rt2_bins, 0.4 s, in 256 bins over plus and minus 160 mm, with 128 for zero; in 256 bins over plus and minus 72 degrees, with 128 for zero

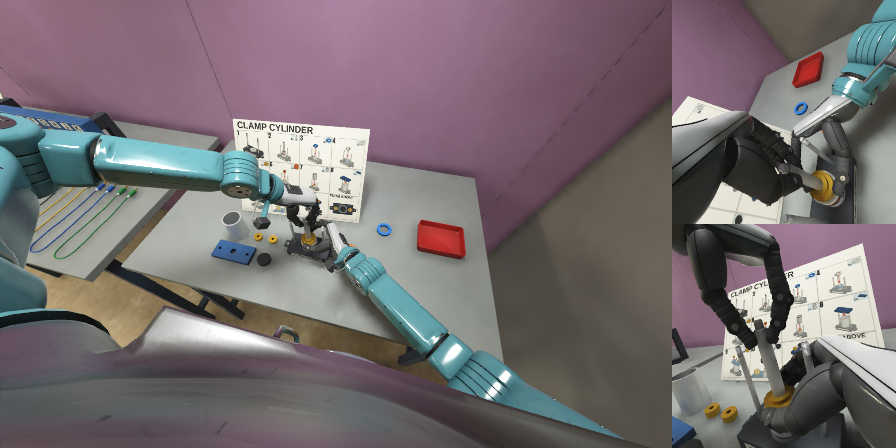R 424 182 75, 2 87 -50, 98 9 20, 33, tips 15 22 124, 21 65 125, 4 75 126. L 427 185 153, 0 1 -100, -70 72 1, 7, tips 16 -34 124, 24 -56 125, 6 -56 125. Base. Head 14 54. Camera 102 18 634, 57 14 -81, 25 -97 0

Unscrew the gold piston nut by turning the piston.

0 128 128 129 128 129 128 205 127 124 129 128 131 128 128 129 128 128 128 128 128 128 84 255 128 128 128 128 128 128 128 128 128 128 128 128 128 128
